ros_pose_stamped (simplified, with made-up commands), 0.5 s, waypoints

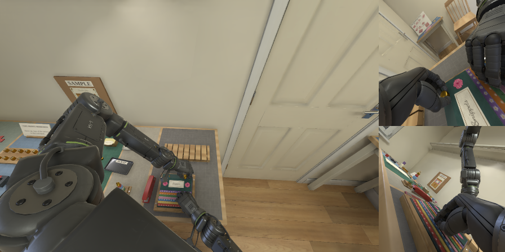R 271 205 39, 17 62 -76, 20 73 65, 0, tips 9 35 101, 19 38 104, 3 41 106, -11 40 102, -23 40 92. L 375 234 50, 0 0 -100, -64 77 0, 10, tips 15 -27 104, 20 -49 104, 4 -49 104, -8 -34 49, -18 -34 45. Base. Head 33 46. Camera 118 46 740, 58 38 -72, 54 -84 0
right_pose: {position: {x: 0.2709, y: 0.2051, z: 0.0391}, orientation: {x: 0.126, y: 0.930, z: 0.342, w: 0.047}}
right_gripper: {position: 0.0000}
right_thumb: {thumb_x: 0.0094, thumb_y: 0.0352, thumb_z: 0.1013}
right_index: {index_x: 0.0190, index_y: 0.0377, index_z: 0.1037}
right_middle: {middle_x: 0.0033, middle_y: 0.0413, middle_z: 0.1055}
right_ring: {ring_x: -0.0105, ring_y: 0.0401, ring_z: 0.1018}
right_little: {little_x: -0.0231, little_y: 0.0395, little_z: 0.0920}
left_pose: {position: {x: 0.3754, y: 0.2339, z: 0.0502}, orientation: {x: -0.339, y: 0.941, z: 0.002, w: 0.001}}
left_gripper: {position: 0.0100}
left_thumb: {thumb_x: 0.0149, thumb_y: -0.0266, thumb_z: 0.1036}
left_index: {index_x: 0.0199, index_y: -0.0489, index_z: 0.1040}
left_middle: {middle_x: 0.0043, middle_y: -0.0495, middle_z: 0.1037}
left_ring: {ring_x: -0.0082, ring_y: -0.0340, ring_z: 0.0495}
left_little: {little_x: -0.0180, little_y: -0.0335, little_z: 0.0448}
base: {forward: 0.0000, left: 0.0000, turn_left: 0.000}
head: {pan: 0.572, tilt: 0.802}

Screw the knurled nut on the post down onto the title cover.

right_pose: {position: {x: 0.2713, y: 0.2049, z: 0.0372}, orientation: {x: 0.127, y: 0.932, z: 0.337, w: 0.047}}
right_thumb: {thumb_x: 0.0088, thumb_y: 0.0346, thumb_z: 0.1017}
right_index: {index_x: 0.0195, index_y: 0.0387, index_z: 0.1035}
right_middle: {middle_x: 0.0030, middle_y: 0.0386, middle_z: 0.1039}
right_ring: {ring_x: -0.0103, ring_y: 0.0403, ring_z: 0.1024}
left_pose: {position: {x: 0.3756, y: 0.2358, z: 0.0515}, orientation: {x: 0.247, y: 0.969, z: 0.002, w: 0.001}}
left_gripper: {position: 0.0000}
left_thumb: {thumb_x: 0.0130, thumb_y: -0.0328, thumb_z: 0.1023}
left_index: {index_x: 0.0195, index_y: -0.0477, index_z: 0.1044}
left_middle: {middle_x: 0.0053, middle_y: -0.0477, middle_z: 0.1038}
left_ring: {ring_x: -0.0082, ring_y: -0.0349, ring_z: 0.0475}
left_little: {little_x: -0.0179, little_y: -0.0344, little_z: 0.0438}
base: {forward: 0.0000, left: -0.0002, turn_left: -0.001}
